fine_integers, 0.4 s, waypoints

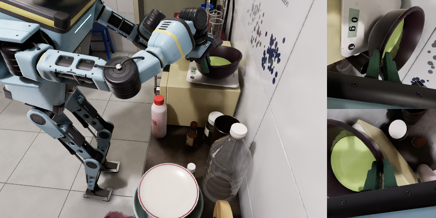R 634 -64 360, 35 7 -93, -44 -87 -23, 10. L 582 18 365, 80 -12 -59, 59 0 81, 10. Camera 547 -829 850, -8 72 -69, 99 11 0
63424,-6411,35988,-28510,7323,-4871,955,58174,1800,36492,16767,15706,7258,983

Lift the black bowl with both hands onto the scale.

64870,-4222,35051,-28527,6688,-4779,0,59585,3706,35251,16683,15932,7442,750
